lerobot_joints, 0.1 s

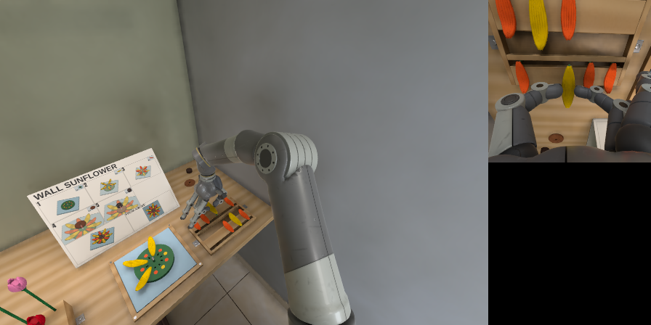R joints 0 43 28 85 -39 67 -110, 644 215 50, -1 3 -100, -58 81 3, 18, tips 0 -24 157, 30 119 162, 0 18 159, -30 119 161. Torso joints 687. Base. Camera 27 146 751, 80 -10 -60, -13 -99 0
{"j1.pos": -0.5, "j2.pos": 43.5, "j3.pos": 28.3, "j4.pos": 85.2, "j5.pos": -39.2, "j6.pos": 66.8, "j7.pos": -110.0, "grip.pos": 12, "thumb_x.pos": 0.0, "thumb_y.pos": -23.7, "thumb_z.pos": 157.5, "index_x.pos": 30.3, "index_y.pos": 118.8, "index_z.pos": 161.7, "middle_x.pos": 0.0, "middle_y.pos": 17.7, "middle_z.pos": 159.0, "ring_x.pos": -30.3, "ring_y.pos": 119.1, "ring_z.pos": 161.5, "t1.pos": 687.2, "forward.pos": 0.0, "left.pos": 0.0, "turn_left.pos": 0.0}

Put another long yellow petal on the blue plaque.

{"j1.pos": -3.0, "j2.pos": 40.1, "j3.pos": 26.6, "j4.pos": 86.5, "j5.pos": -37.3, "j6.pos": 68.9, "j7.pos": -99.4, "grip.pos": 1, "thumb_x.pos": 0.0, "thumb_y.pos": -18.7, "thumb_z.pos": 155.5, "index_x.pos": 30.3, "index_y.pos": 112.8, "index_z.pos": 165.6, "middle_x.pos": 0.0, "middle_y.pos": 10.7, "middle_z.pos": 156.0, "ring_x.pos": -30.3, "ring_y.pos": 113.1, "ring_z.pos": 165.5, "t1.pos": 687.2, "forward.pos": 0.0, "left.pos": 0.0, "turn_left.pos": 0.0}
